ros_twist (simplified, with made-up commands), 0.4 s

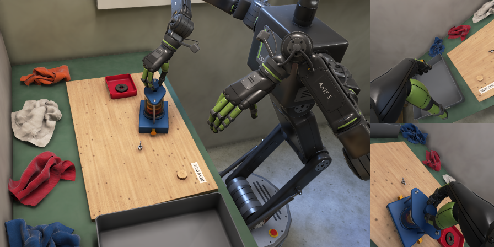R 471 -117 186, 2 -1 -100, 95 31 2, 19, tips 15 30 124, 24 64 126, 6 65 125, -10 43 56, -22 41 51. L 401 303 372, 0 0 -100, -100 0 0, 96, tips 15 12 123, 21 -106 124, 4 -106 125, -13 -107 122, -28 -104 102. Base. Camera 778 849 926, -31 -67 -67, -94 34 9

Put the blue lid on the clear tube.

right_twist: {linear: {x: 0.000, y: -0.001, z: -0.006}, angular: {x: 0.00, y: 0.00, z: 0.00}}
right_gripper: {position: 0.004}
right_thumb: {thumb_x: 0.000, thumb_y: 0.000, thumb_z: 0.000}
right_index: {index_x: 0.000, index_y: 0.000, index_z: 0.000}
right_middle: {middle_x: 0.000, middle_y: 0.000, middle_z: 0.000}
right_ring: {ring_x: 0.000, ring_y: 0.000, ring_z: 0.000}
right_little: {little_x: 0.000, little_y: 0.000, little_z: 0.000}
left_twist: {linear: {x: 0.000, y: 0.000, z: 0.000}, angular: {x: 0.00, y: 0.00, z: 0.00}}
left_gripper: {position: 0.096}
left_thumb: {thumb_x: 0.000, thumb_y: 0.000, thumb_z: 0.000}
left_index: {index_x: 0.000, index_y: 0.000, index_z: 0.000}
left_middle: {middle_x: 0.000, middle_y: 0.000, middle_z: 0.000}
left_ring: {ring_x: 0.000, ring_y: 0.000, ring_z: 0.000}
left_little: {little_x: 0.000, little_y: 0.000, little_z: 0.000}
cmd_vel: {linear: {x: 0.000, y: 0.000}, angular: {z: 0.000}}
